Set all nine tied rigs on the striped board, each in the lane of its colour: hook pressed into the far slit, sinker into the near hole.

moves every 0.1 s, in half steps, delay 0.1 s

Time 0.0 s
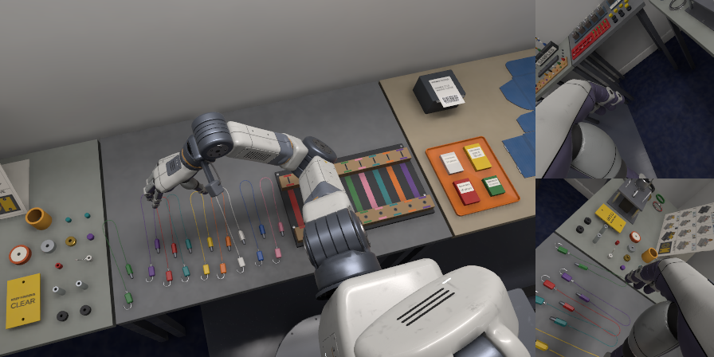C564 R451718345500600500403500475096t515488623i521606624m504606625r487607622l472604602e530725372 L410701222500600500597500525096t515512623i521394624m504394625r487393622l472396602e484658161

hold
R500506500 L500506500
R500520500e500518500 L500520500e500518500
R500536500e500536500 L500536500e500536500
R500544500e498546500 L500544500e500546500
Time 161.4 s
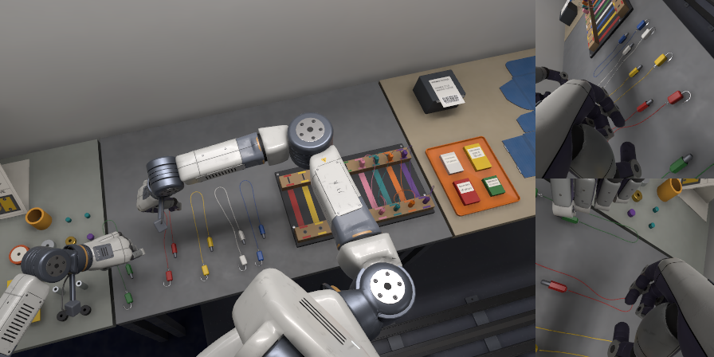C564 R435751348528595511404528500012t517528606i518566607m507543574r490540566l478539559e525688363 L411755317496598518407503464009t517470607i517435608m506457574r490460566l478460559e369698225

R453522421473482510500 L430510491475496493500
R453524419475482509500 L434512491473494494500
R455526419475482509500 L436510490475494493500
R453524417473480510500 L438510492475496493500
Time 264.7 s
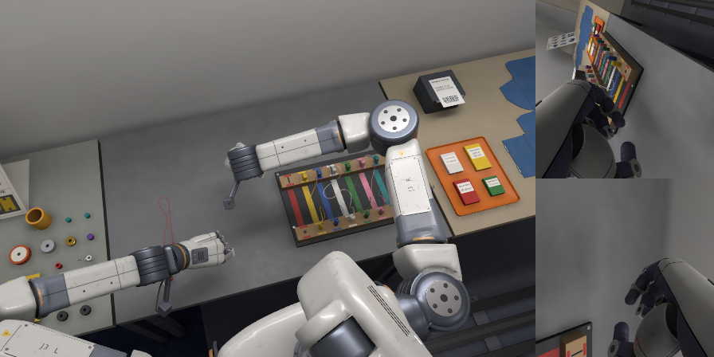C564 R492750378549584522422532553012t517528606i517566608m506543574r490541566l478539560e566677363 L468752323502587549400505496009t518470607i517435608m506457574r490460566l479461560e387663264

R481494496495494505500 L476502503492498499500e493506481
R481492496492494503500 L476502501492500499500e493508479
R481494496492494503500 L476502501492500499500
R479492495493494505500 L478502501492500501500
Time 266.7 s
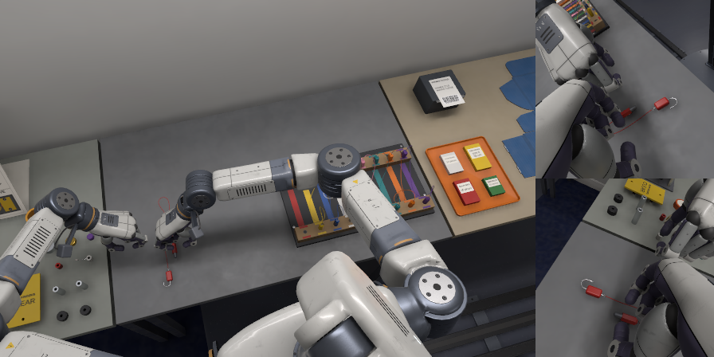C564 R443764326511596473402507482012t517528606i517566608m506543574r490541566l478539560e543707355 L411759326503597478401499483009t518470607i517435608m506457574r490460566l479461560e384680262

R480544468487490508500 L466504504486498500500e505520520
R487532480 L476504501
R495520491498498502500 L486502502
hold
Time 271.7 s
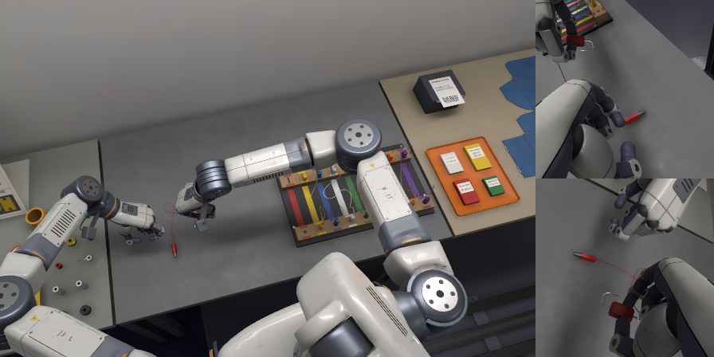C564 R460754349526597501404525515004t518533606i518559608m506545563r490543556l478541551e550690361 L421767334503595469402497482009t518470607i517435608m506457574r490460566l479461560e388686275

R556466575526520484500t500502499i501496498 L530530512
R550466570524518487500t500500499i501497499m500500501 L524526513
R544470559520518487500m500499502r500500501l501500501 L520524512
R532480542515514490500i500497499m500499503r500499502l501499502 L513518506
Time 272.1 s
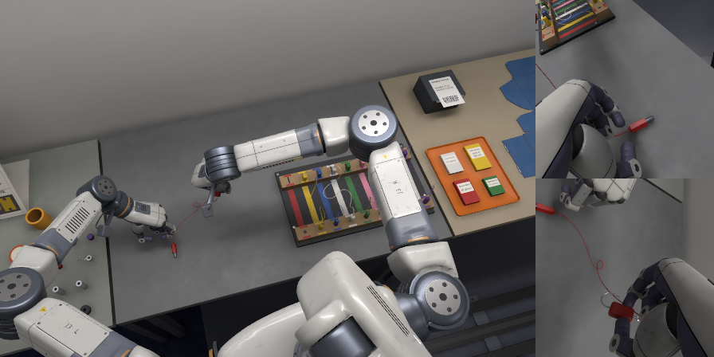C564 R471747364536592513411530533005t518533606i519560608m506545563r490543556l478541551e556680362 L427772337503595469402497482009t518470607i517435608m506457574r490460566l479461560e390689279

R522486527509508493500t500501500r500499502 L508512503
R510492513
R503498504502500498500
hold
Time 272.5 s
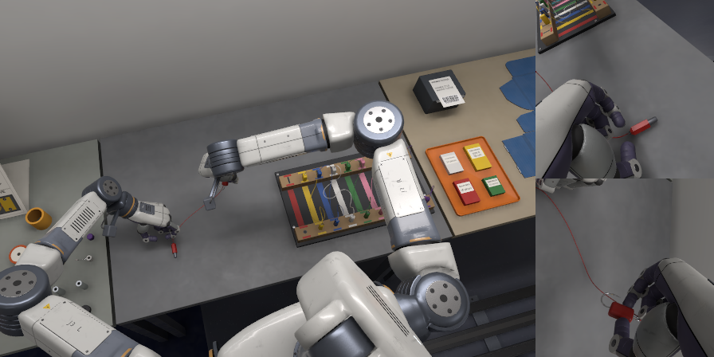C564 R475744369540590516414532540004t518532606i518560608m506544566r490542558l478540553e558676362 L429774337503595469402497482009t518470607i517435608m506457574r490460566l479461560e391690281

hold
R500500500
hold
hold
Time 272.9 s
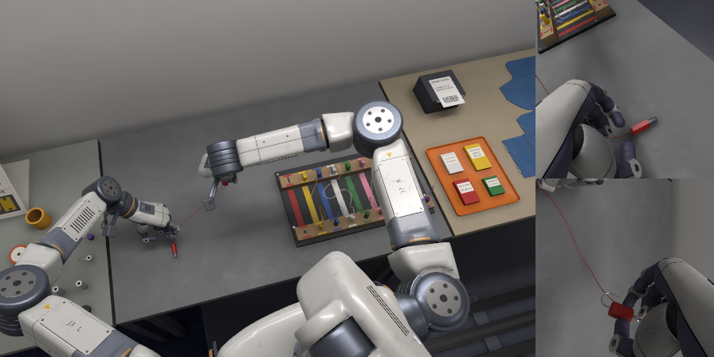C564 R475745369541590517414532539004t518533606i518560608m506544566r490542558l478540553e557676362 L429774337503595469402497482009t518470607i517435608m506457574r490460566l479461560e391690281

hold
L500502500
L506508497500498500500
L511516494500494500500
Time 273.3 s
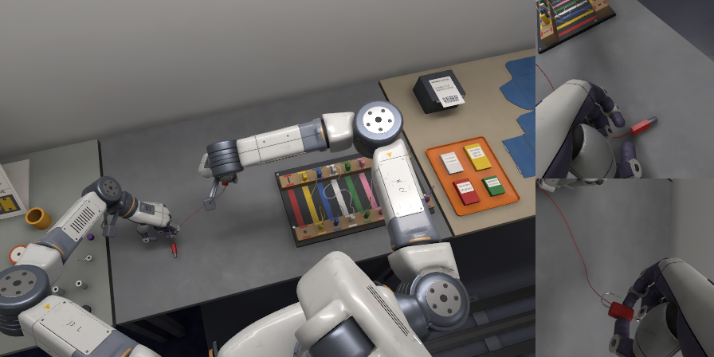C564 R475745369541590516414532539004t518532606i518560608m506544566r490542558l478540553e558676362 L429774337503595469402497482009t518470607i517435608m506457574r490460566l479461560e391690281

L517526490500492500500
L522536487500490502500
L522542487500490502500e499512496
L519540489500490500500e502512500
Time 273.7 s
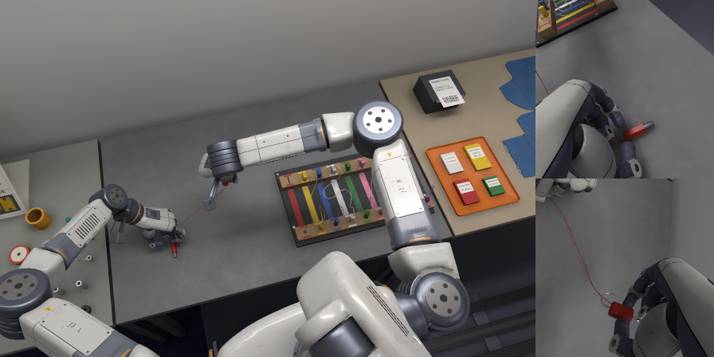C564 R475745369541590516414532539004t518533606i518560608m506544566r490542558l478540553e558676362 L432780335504595469403496476009t518470607i517435608m506457574r490460566l479461560e391693280

L511534494
L506526497
L502518500
L500510500
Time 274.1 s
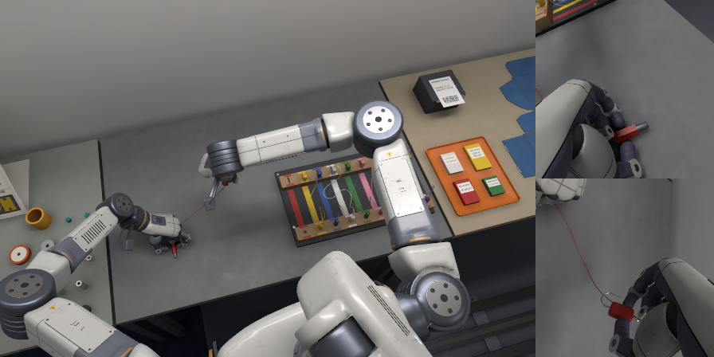C564 R475745369541590516414532539004t518533606i518560608m506544566r490542558l478540553e558676362 L435787334505595469404497473009t518470607i517435608m506457574r490460566l479461560e392695280

hold
hold
Lt500495499i501505500
hold
Lt500496500i500505500
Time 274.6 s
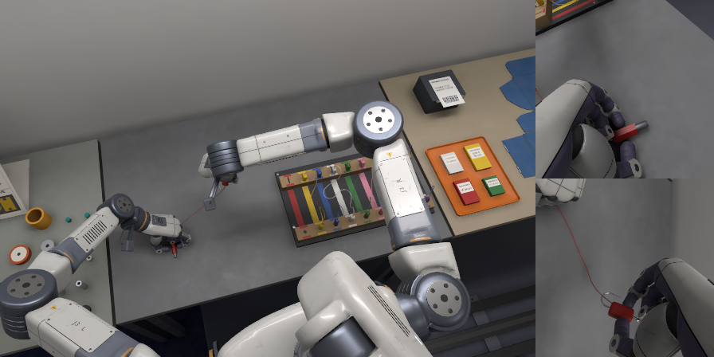C564 R475745369541590516414532539004t518532606i518560608m506544566r490542558l478540553e558676362 L435787334505595470404497473007t518469607i518437608m506457574r490460566l479461560e392696281

hold
Lt500501499i500501499l500500499
Lt501499498i501503498m500499498r500500498l500499498
Lt501496497i501505497m500500497r500500497l501500497
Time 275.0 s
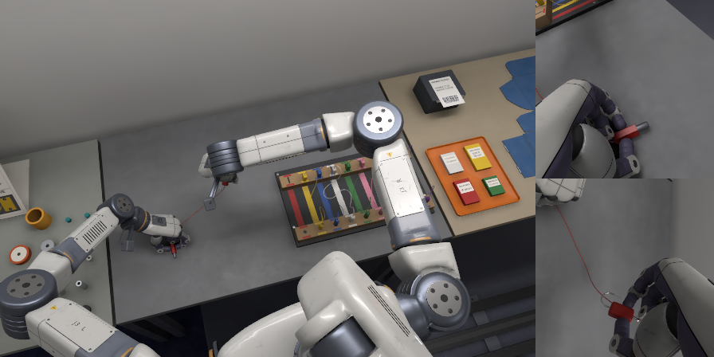C564 R475745369541590516414532539004t518533606i518560608m506544566r490542558l478540553e557676362 L435787334505595469404497473003t517466606i518440608m506457574r490460566l479461560e392696281

Lt500497499i500503499m500500497r500500497l501499497
Li500502500m500500497r500500497
Lt500499500m500500497r500500497l500500498
Lm500500497r500500497l500500498
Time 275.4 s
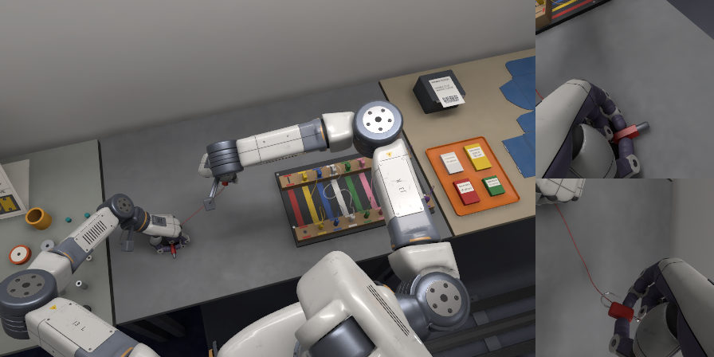C564 R475745369541590516414532539004t518532606i518560608m506544566r490542558l478540553e557676362 L434787334505595469404497473002t518466605i518441607m506457570r490460563l479460556e392696281

L500500500r500499498
L500494500m500499499l500499499
L500482500
L502466498502500500500
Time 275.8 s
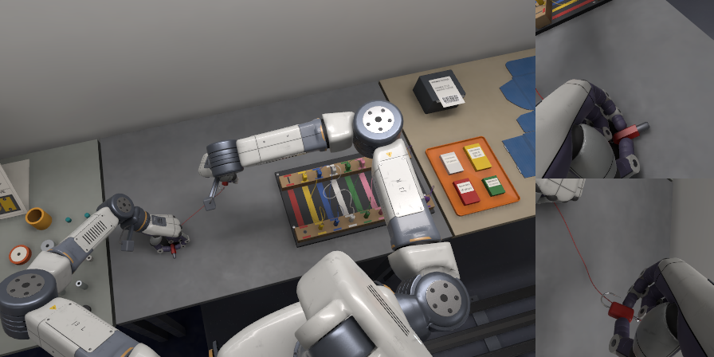C564 R475745369541590516414532539004t518532606i518560608m506544566r490542558l478540553e557676362 L435787334505595469404497473002t518466606i518441607m506456567r491459560l479460554e392696280

R504500503504504499500 L507444495506500501500
R511500509506506497500 L515428490510502501500e480452468
R520500515511510494500 L530420484516504502500e479450462
R527500525515512492500 L549420477524506501500e478452453
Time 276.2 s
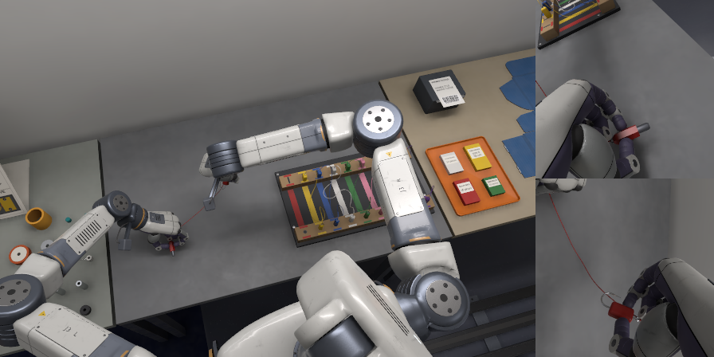C564 R476745370542589517415532542004t518533606i518560608m506544566r490542558l478540553e558676362 L436777333505596473404497473003t518466606i518441607m506456567r490459560l479459554e389690276

R534500532519516489500 L569430471533506502500e481460448
R539500537522518487500 L584438467536508501500e484466452
R543502539524520487500 L594446463538508501500e489470463
R543504537524520487500 L598448463538508501500e495468476
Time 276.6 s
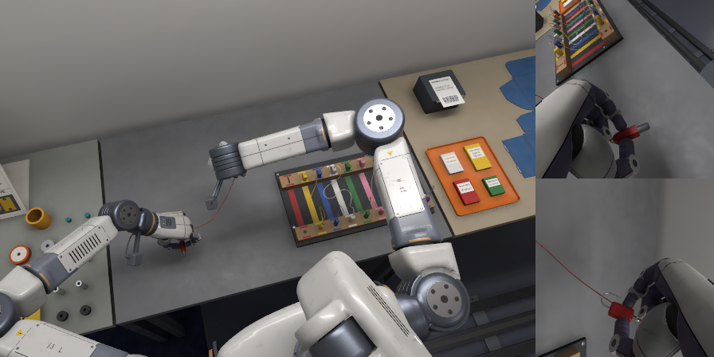C564 R483744376550584523422531554004t518533606i518560608m506544566r490542558l478540553e558673362 L448763329502600493403501477003t518466606i518441607m506456567r490459560l479459554e385681266

R543504533524520487500 L596450463539508503500e498468488
R544506528524520487500 L596452465539508503500e502484500
R547510520524520487500 L597456469540508501500t499498499i500503499r499499500e501510506
R547514508524520487500e486498498 L594462475538508501500e505532520
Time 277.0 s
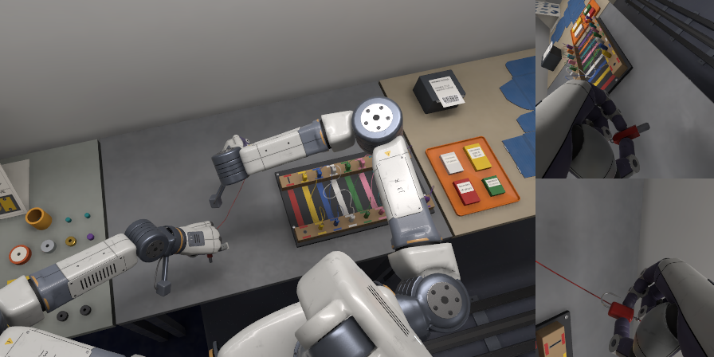C564 R492745383561574529434527570004t518533606i518560608m506544566r490542558l478540553e557672362 L468753322500598520401504483003t518466606i518441607m506456567r490459560l479459554e384675264

R548520500522520485500e481502496 L590474492538508501500t500497499r500499499e510552543
R552522495522520485500 L588484510540508501500i501504499m500500499l500500499
R554524493522520487500 L589498529540508501500t501496498i501504498m500500498r500499498
R554524493524520487500 L590506542540508501500t501495498i501505498m500500497r500499498l500499498
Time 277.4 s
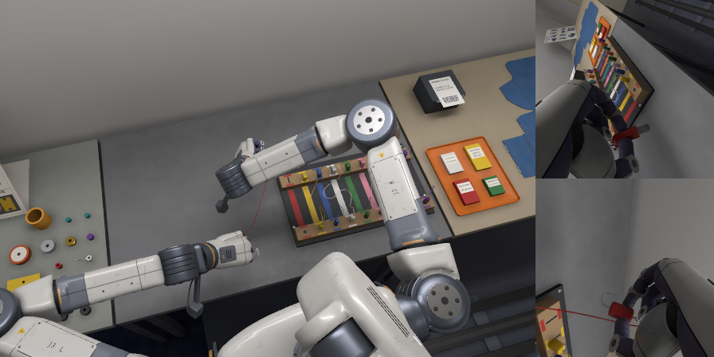C564 R503748384571563531447521582004t518533606i518560608m506544566r490542558l478540553e554673361 L486747321501589546401506491002t517466606i518442608m506456567r490458559l478459554e387685272

R552524495524520487500 L589512551542508500500r500499498
R548526496524520485500 L588514553543508502500t501494497m500499498
R542528498524520485500 L583516551543508502500t500493497i501506497r499500499l500500499
R534532499522518487500 L583520551543508502500
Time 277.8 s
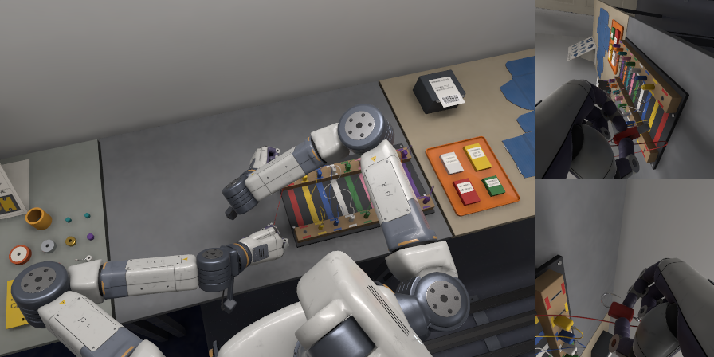C564 R514752383581551530460510591004t518533606i518560608m506544566r490542558l478540553e552678361 L505748331504573568400507498002t518466606i519442608m506455564r490457557l478458552e398703287

R529538502519516489500 L577524548543508502500e569578535
R521544505513512492500 L570528543541508505500
R515544504507508495500e485536494 L557530535537508505500
R510542503504504497500e485528494 L546530528533506504500
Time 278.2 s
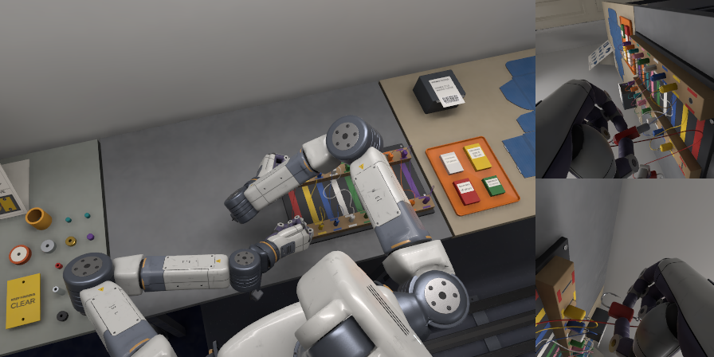C564 R520759383587541526471500596004t518533606i518560608m506544566r490542558l478540553e548686360 L521751341507551586400505505002t517465606i519443608m506455563r489457556l478458551e411719295

R504532501t499501499i501497498m500500501r500500501l500500501e489520495 L531524520525504503500
R502524500 L520518512516504502500t501495498i501505498r500499499
R500512500 L509510505508502501500t500497499i500503499
L504504501504502499500m500501501r500500501l501500501
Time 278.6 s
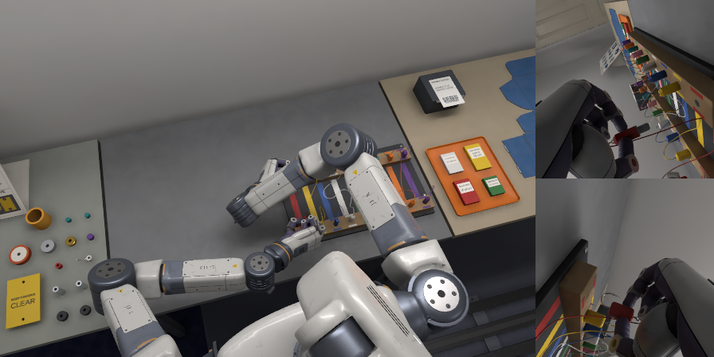C564 R521766384588539525473499596004t518533606i518560608m506544567r490542559l478540554e545691359 L528755346509535593400502509002t517465606i519443608m506455563r489457556l478458551e418728295

Lm500501502r500501502l501501502
Lm500501503r500501502
Lr500501502
L498504500
R500502500502500500500 L500510500
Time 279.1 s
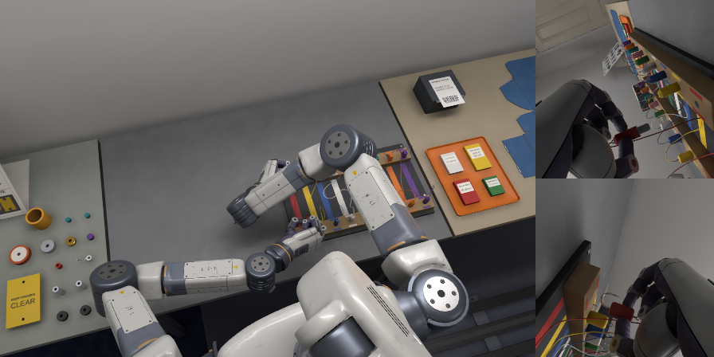C564 R521767384588539525473499596004t517533606i519560608m506544567r490542559l478540554e545691359 L529755346510534594401502510001t517466606i518442608m506456566r490458558l478459553e418729294

R500504500 L500522502
R500506500504502499500 L502534502500500502500
R500508500504502501500 L502544502
R500510498504502501500 L504548499498500502500
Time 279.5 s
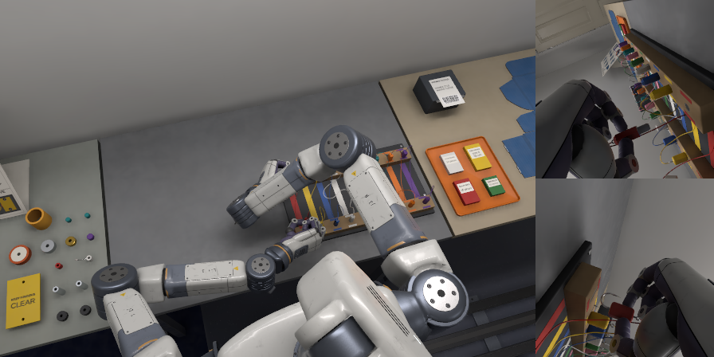C564 R522768384588539526473498596004t517533606i519560608m506544567r490542559l478540554e545692359 L529759346510534594401502510001t517466606i518442608m506456566r490458559l478459553e419732293

R500508500 L502546502498500502500
R500508500502502500500 L502538500500500502500
R500508500 L500530500
R500508500 L500520500
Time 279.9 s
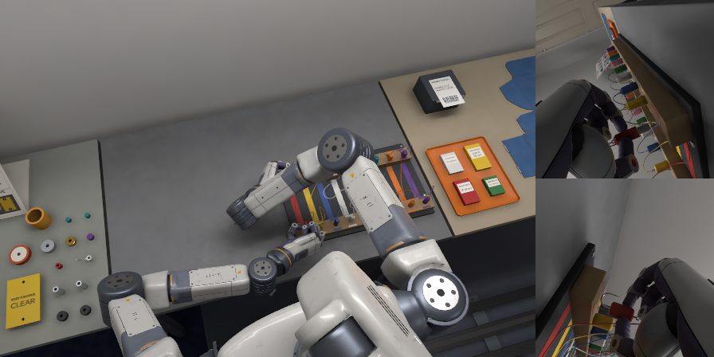C564 R521769384589539525474495597004t517533606i519560608m506544567r490542559l478540554e544694358 L529768346509534593400500510001t517466606i518442608m506456566r490458559l478459553e421737289

R500506500 L500514500
L500510500
hold
R500502500 Lt501497499m500500501l500500501
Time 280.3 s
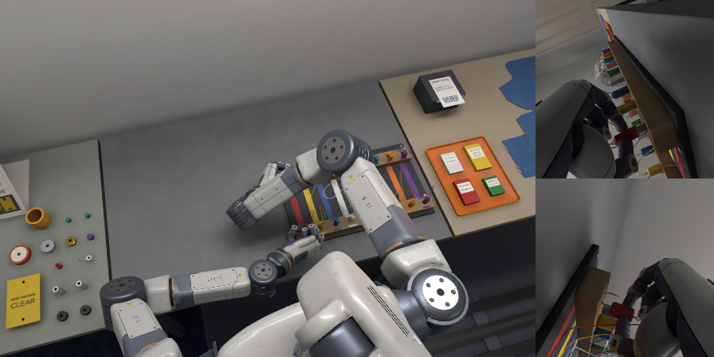C564 R521770384589539525475495597004t517533606i519560608m506544567r490542559l478540554e544695358 L529771346509534594400500510001t517465606i518442608m506456566r490458559l478459553e421739288

Li501504498
Lt502496498m500500499r500499499l500500499
Lt502495498i501505497m500499498r500499498l501499498
Rt500502499i500496498 Lt502493497i501507496
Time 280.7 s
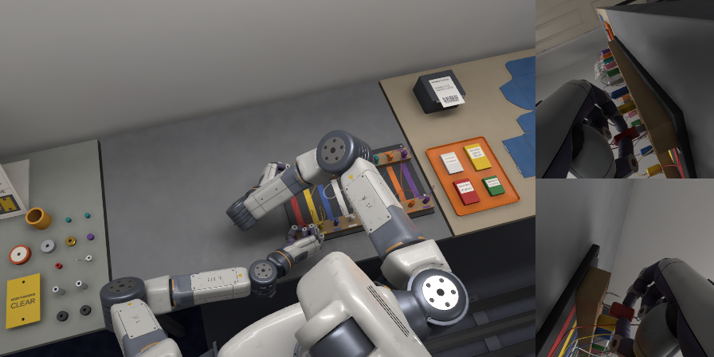C564 R521771383589539525475495597004t517533606i519560608m506544567r490542559l478540554e544695358 L529771346509534594400500510001t517465606i519442608m507456566r490458559l478459553e422739288

Rt501506497i501493496 Lt503485492i503514491l501500500
Rt501510495i502489494m500500499r500500499l501500499 Lt504476484i505521484
Rt501511495i502488494m500500498r500501498l501501498 Lt504474482i506523482m500500499
Ri502487494m500500497 Li506524481r500500499l500499499
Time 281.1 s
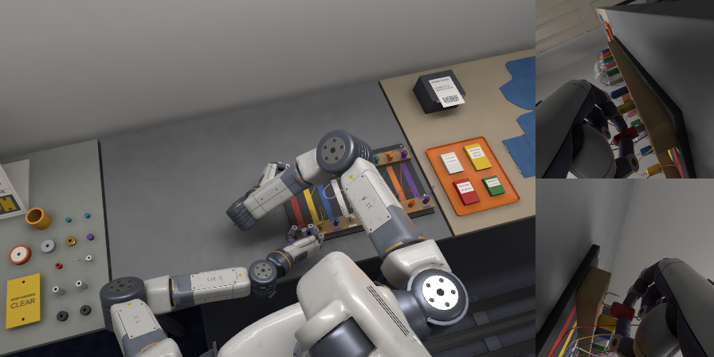C564 R521771383589539525475495597003t517533606i518559607m506544566r490542559l479540554e544695358 L529771346509534594400500510001t518465606i518443608m507455565r490458557l479459552e421739288

Rr500501498l500501498 Lm500500499
Rt502511495m500501498 L500502502t504474481m500500499r500499499
Lr500499499
R500502500
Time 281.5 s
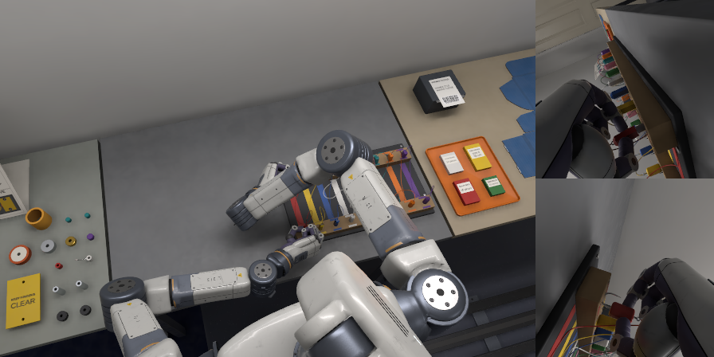C564 R521771384589539525475495597004t517533606i518559608m506545563r490543557l478542551e544695358 L529771346509534594400500510001t517465607i518443608m507455563r490457557l478458551e421739288

R500504500
R500506502t501513494i503486492r499500499 L500504500
R502508502t502516492i504484490
R502512502t502518490i504482488 L500508500
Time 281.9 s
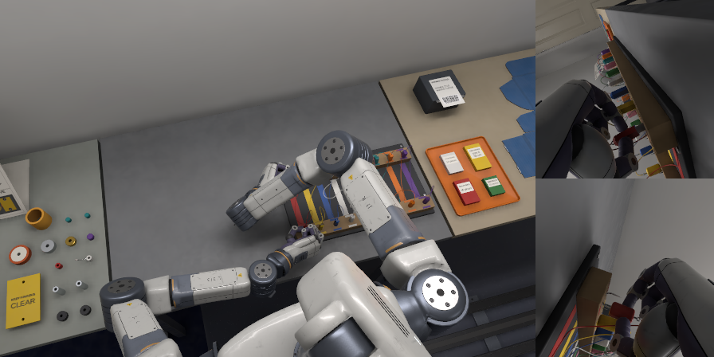C564 R521771384589539525475495597004t517533606i518559608m506545563r490543556l478542551e544695358 L529771346509534594400500510001t517464607i518443608m507455563r490457556l478458551e421739288

R502516500t503521488i504480486 L500510502
R500520500t504523486i505478484 L500512502e502500502
R500524502t505524484i506476481 L500512502
R502526502 L500514502
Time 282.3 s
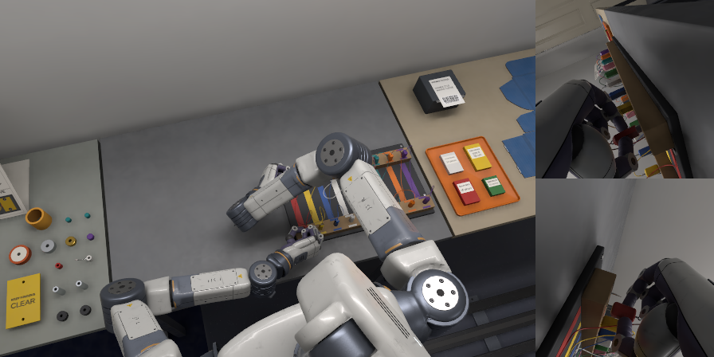C564 R522772384589539525475494597003t516534605i518559608m506545563r489543556l478542551e544696358 L529772346509534594400500510000t517464606i518443608m507455563r490457556l478458551e422739287

R502528502498498500500i506476482 L500518502
R503532504 L500520502
R501530504 L498520502
R501528504 L499522504
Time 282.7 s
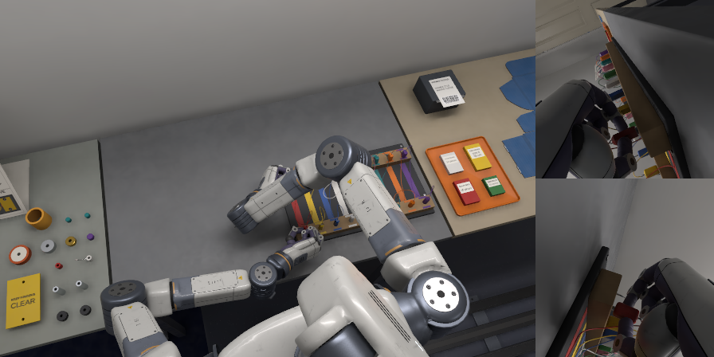C564 R522774383588539526475493597002t515535605i518559608m506545563r489543556l478542551e544698357 L529774346509533594401500510000t516464606i518442609m507455563r490457556l478458551e422739287

R503522504 L499520504
R504522501 L499522504
R504522499
L499522504
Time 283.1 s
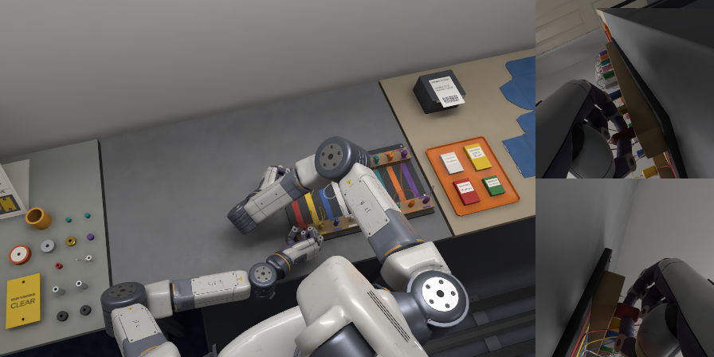C564 R522775383588539526475493597002t514535605i518559608m506545563r489543556l478542551e543699357 L529774346510533594401500510000t515464606i518442609m507455563r490457556l478458551e422740286

hold
hold
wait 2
R504518499t505517491i504481489 Lt504482489i504519487
R504516499t501505498i501494498 L499516504t501494497i501506497
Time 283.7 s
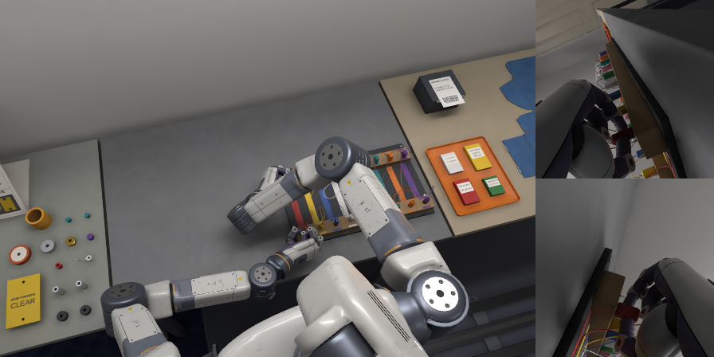C564 R522775383588539526475493597002t514535605i518560608m506545563r489543556l478542551e543699357 L529774346510533594401500510000t515464606i518442609m507455563r490457556l478458551e422740286

R504510499t500499500i500501500 L499512506t500501500i500499500
R506504499t501496501i500502500 L499504506t502504501i500497500
R504496501t501494501i500504499m500500501r500500501 L499494506t501506501i499494500m500500501r500500501
R500490500t502492502i499505499m500499505r500498503l500500503 L498488500t502508501i499493499m500501505r500500503l500500503
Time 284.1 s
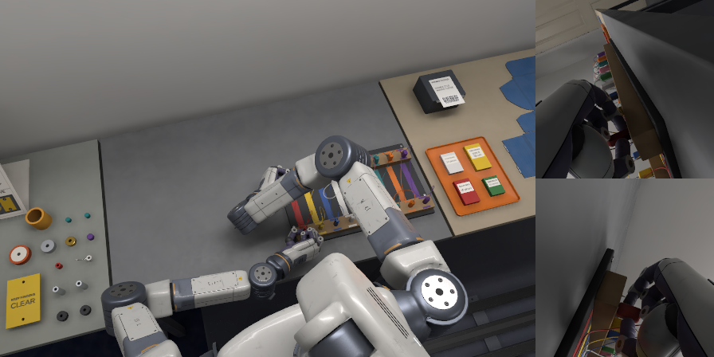C564 R522775383588539526474494597005t513534605i518562608m506545563r489543556l478542551e544699358 L529776345510534593401500510002t514465605i518441609m507455563r490457556l478458551e422741286

R492482497t503496501m500498507r500498506l500499503 L499484490t502504500m500500506r500502505l501502505
R483478494i500502500m500499507r500500504l501498506 L498478482t502501500i500499499m500500506r500504505l500501503
R477468493i500499500m500500506r500500502e486476498 L493466479498500500500m500500506r500502505l500502504
R477460493498498500500t501500500i500499500r500500502l500500503e486468500 L487454478t501499500r500501504l500501504
